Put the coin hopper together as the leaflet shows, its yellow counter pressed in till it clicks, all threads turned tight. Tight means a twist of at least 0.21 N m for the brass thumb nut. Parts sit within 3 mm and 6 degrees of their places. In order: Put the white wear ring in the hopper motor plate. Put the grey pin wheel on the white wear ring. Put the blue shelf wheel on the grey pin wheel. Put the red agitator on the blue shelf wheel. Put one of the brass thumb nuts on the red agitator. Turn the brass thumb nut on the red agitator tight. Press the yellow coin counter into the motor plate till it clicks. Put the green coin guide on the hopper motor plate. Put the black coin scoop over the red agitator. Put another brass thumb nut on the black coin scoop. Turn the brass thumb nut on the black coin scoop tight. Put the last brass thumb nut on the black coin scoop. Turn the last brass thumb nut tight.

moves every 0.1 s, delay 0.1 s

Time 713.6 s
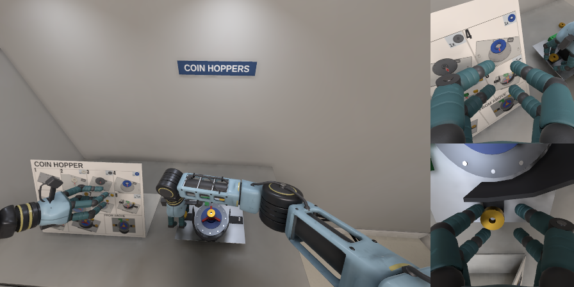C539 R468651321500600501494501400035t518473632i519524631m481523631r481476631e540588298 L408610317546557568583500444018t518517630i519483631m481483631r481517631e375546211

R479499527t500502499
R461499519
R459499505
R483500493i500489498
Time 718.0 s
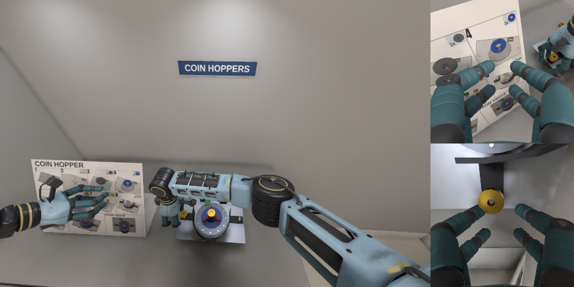C539 R463650321500600501494501400039t518468632i519524631m481523631r481476631e534583299 L408610318546557568583500444018t518517630i519483631m481483631r481517631e376546211

R514500518t501510499
R486499527t500504499
R466500522t500501500
R457500509
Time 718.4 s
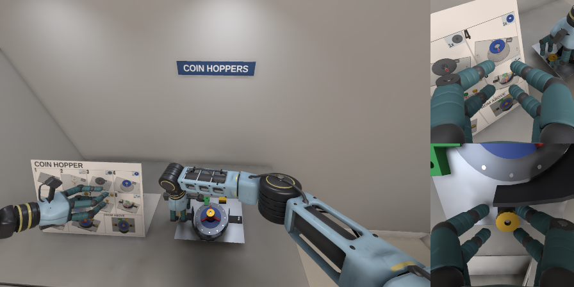C539 R465651327500600499494499400034t519477631i519527631m481523631r481476631e538583301 L407610318546557568583500444018t518517630i519483631m481483631r481517631e375546211

R468499493i500492499
R489499477i500490499
R517499471i500497500e532506515
R540499474
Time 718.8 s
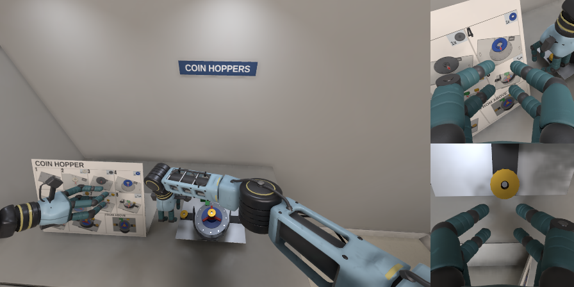C539 R457651325501600500494500400031t518476631i519524631m481523631r481476631e527581295 L408611318546557568583499444018t518517630i519483631m481483631r481517631e377546211

R545499489
R538500505
R513499518t501509499
R486499527
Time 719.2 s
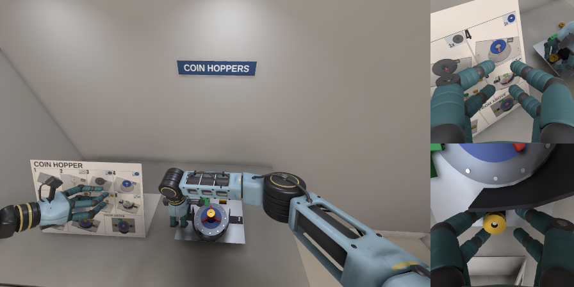C539 R469651322500600500494500400033t518475631i519524631m481523631r481476631e541583301 L408610317546557568583500444018t518517630i519483631m481483631r481517631e375546211

R465500522t500501500
R457500509
R467499493t500499500
R489499477i500490498
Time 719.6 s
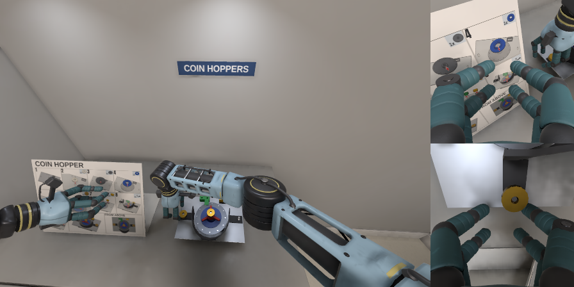C539 R458651329501600499494499400036t519477631i519529632m481523631r481476631e528581298 L407610318546557568583500444018t518517630i519483631m481483631r481517631e375546212

R517499471i500497499
R540499474e553508521
R545499489
R538500505
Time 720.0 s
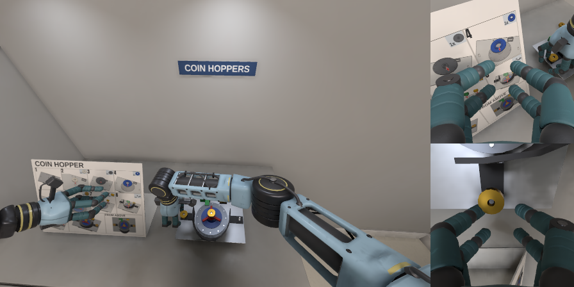C539 R463651321500600501494501400039t518468632i519524631m481523631r481476631e534583299 L408610318546557568583500444018t518517630i519483631m481483631r481517631e376546211

R514500518t501509498
R486499527t500504499
R466500522t500501500
R457500509
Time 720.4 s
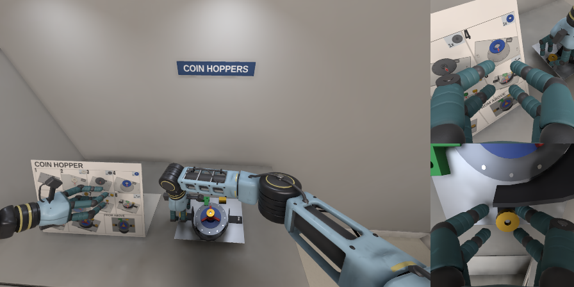C539 R465651327500600499494499400034t519477631i519527631m481523631r481476631e538582301 L407610318546557568583500444018t518517630i519483631m481483631r481517631e375546211

R467499493
R488499477i500490499
R517499471i500497500 L503499499
R540499474
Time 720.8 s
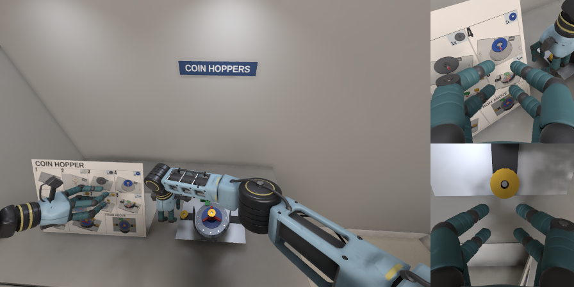C539 R457651324501600500494500400032t519476631i519524631m481523631r481476631e526581295 L408611318546557568583499444018t518517630i519483631m481483631r481517631e377546211

R545499489e550504518
R538500505
R514500518t501509498
R486499527t500504499
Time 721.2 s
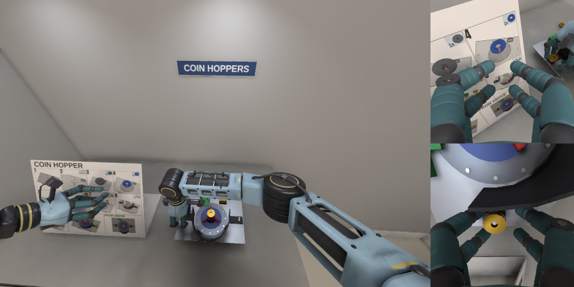C539 R469651322500600500494500400033t519475631i519524631m481523631r481476631e541583301 L408610317546557568583500444018t518517630i519483631m481483631r481517631e375546211

R466500522t500501500
R457500509
R468499493
R489499477i500490498
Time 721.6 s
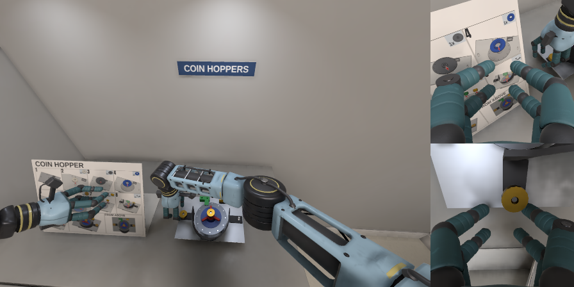C539 R458651329501600499494499400036t519476631i519529632m481523631r481476631e528581298 L407611318546557568583500444018t518517630i519483631m481483631r481517631e375546212

R517499471i500497499
R539499474
R545499489e549504518
R538500505
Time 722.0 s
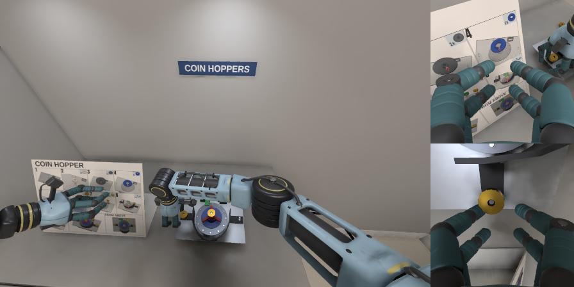C539 R463651321500600501494501400039t518468632i519524631m481523631r481476631e534583299 L408611318546557568583500444018t518517630i519483631m481483631r481517631e376546211

R514500518t501509498
R486499527t500504499
R465500522t500501500
R457500509t500499500
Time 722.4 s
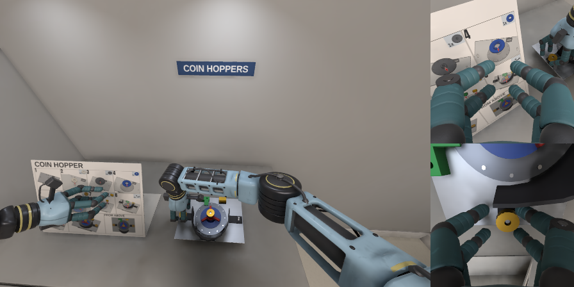C539 R465651327500600499494499400034t519477631i519527631m481523631r481476631e538582301 L407610318546557568583500444018t518517630i519483631m481483631r481517631e375546211

R467500493e462493483
R489499477i500490499e498499500
R517499471i500497500e533504516
R540498474
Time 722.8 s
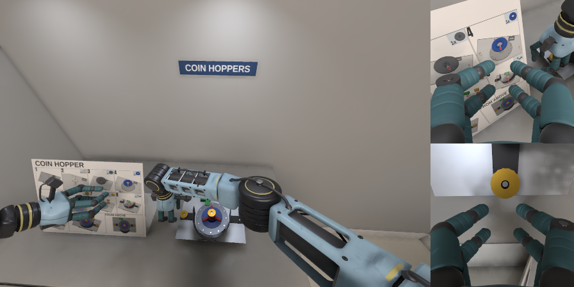C539 R457651325501600500494500400032t519476631i519524631m481523631r481476631e526580296 L408611318546557568583499444018t518517630i519483631m481483631r481517631e377546211

R534499489
R513500507
R496500511t501510499
R492499508t500508499
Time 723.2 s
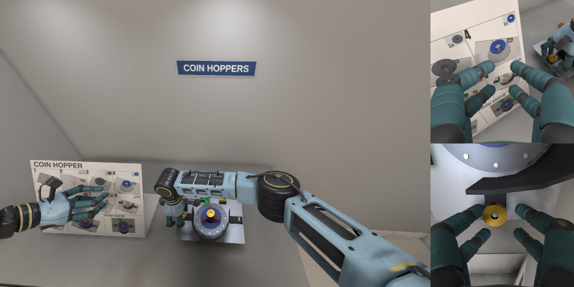C539 R464651322500600500494500400035t519473631i519524631m481523631r481476631e537581301 L408610317546557568583500444018t518517630i519483631m481483631r481517631e375546210

Rt500503500
hold
hold
hold
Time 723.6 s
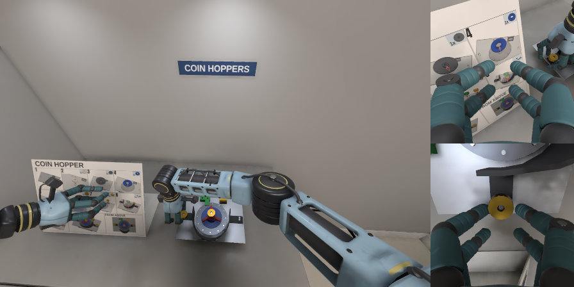C539 R463651324500600500494500400031t519477631i519524631m481523631r481476631e534581300 L408611318546557568583500444018t518517630i519483631m481483631r481517631e376546211

Rt500499500
R501499499
R502499507
R503499517
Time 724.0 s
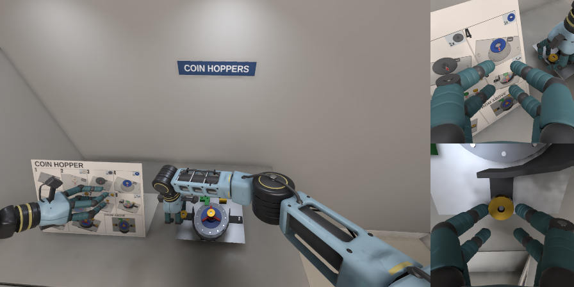C539 R463651325500600500494500400031t519476631i519524631m481523631r481476631e534581300 L408610318546557568583500444018t518517630i519483631m481483631r481517631e376546211

R492499517
R477500508
R477500492i500491498
R491500476i500490498
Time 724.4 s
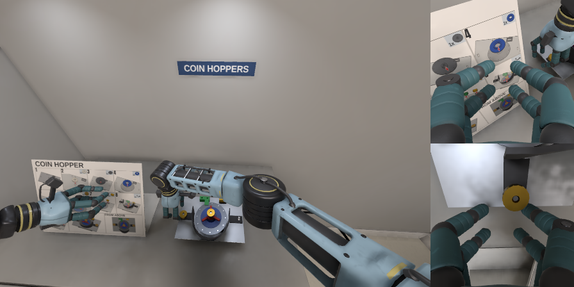C539 R458651329500600499494499400036t519476631i519529632m481523631r481476631e527580298 L408610318546557568583500444018t518517630i519483631m481483631r481517631e375546212

R516499471i500496499
R539499474i500499500e552505522
R545499489
R539500505i500501500
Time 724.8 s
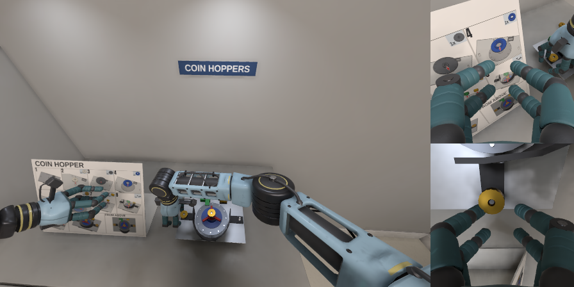C539 R463651321499600501495501400039t517468632i519523631m481523631r481476631e535581300 L408610318546557568583500444018t518517630i519483631m481483631r481517631e376546211

R516499518t501510498
R487499528t500504499
R465500522t500501500
R455500509
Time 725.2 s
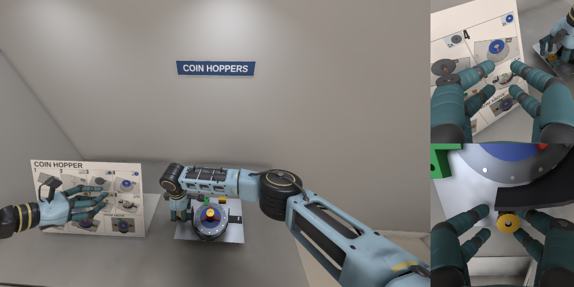C539 R466651328500600499494499400033t519477630i519526631m481523631r481476631e538581302 L407610318546557568583500444018t518517630i519483631m481483631r481517631e374546211

R466499492
R488499477i500489499
R517499472i500496500
R540499474i500499500e552504522
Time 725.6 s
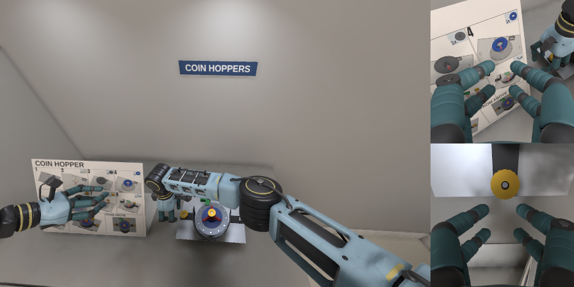C539 R458651325501600500494500400031t519476631i519524631m481523631r481476631e527580296 L408611318546557568583499444018t518517630i519483631m481483631r481517631e377546211

R545499489e549502518
R540500506
R516499518t502510498
R488499527t501504499
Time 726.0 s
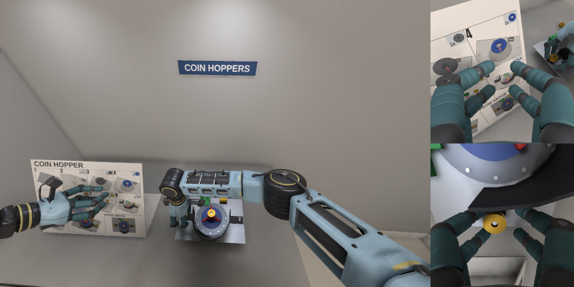C539 R469651322500600500494500400033t518475631i519524631m481523631r481476631e542581302 L408610317546557568583500444018t518517630i519483631m481483631r481517631e376546211

R465500522t500501500
R455500509
R465499492t500499500
R488499477i500488498
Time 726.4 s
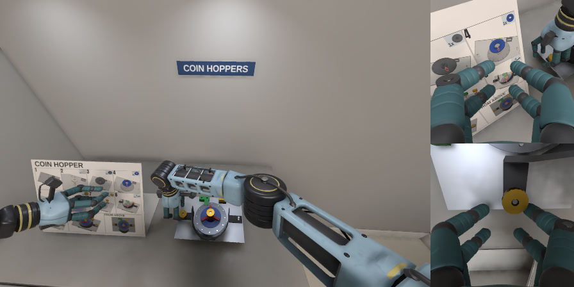C539 R458651329501600499494499400037t519477631i519530632m481523631r481476631e528580298 L407610318546557568583500444018t518517630i519483631m481483631r481517631e375546212

R517499472i500496499
R540499474i500499500e552505522
R534499490
R513500507t500502500i500503501m500503500r500498500
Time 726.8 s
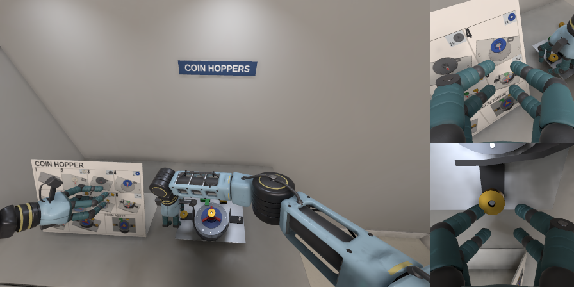C539 R463651321500600501495501400039t518468632i519524631m481523631r481476631e534581300 L408610318546557568583500444018t518517630i519483631m481483631r481517631e376546211

R496499510499489500500t500507499
R492499504500474500500t500505499i500502500m500502500
R497499497500461500500t500501500
R502500495500456500500
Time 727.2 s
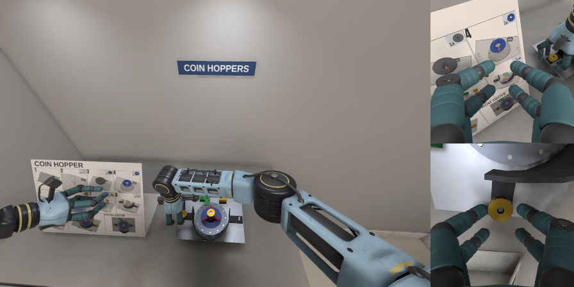C539 R463651324500600500512500401034t518475631i519526631m481526631r481474631e535581301 L408610318546557568583500444018t518517630i519483631m481483631r481517631e376546211

R504500495500465500500t500499500
R504499496500480500500t500499500
R502499497500492500500
hold
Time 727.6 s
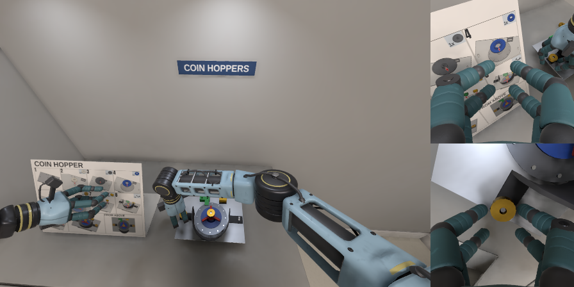C539 R464651322500600500547500412036t518474631i519526631m481526631r481474631e535580301 L408610318546557568583500444018t518517630i519483631m481483631r481517631e375546211

hold
hold
hold
Rt500506500i500494500m500494500r500506500
Rt500504499i500494499m500494499r500505499
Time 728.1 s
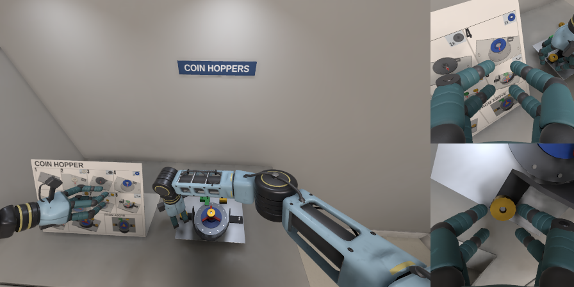C539 R464651322500600500548500412036t518474631i519526631m481526631r481474631e536580301 L408610318546557568583500444018t518517630i519483631m481483631r481517631e376546211

Rt500516495i500475491m500475491r500525491
Rt500504500i500495500m500495500r500504500
Rt500497501i500502500m500498501r500502501
Rt500504500i500492498m500499501r500501501
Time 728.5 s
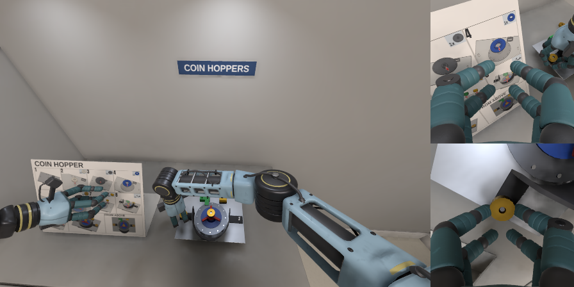C539 R464651322500600500548500412023t518481630i519520630m481511627r481489627e536580301 L408610318546557568583500444018t518517630i519483631m481483631r481517631e376546211

Rt500520491i500468484m500475486r500525486
Rt500533481i500452466m500458467r500542467
R501499499500501501500t500535477i500450458m500460463r500540463
R501499500500507501500t500535478i500449457m500464466r500537467
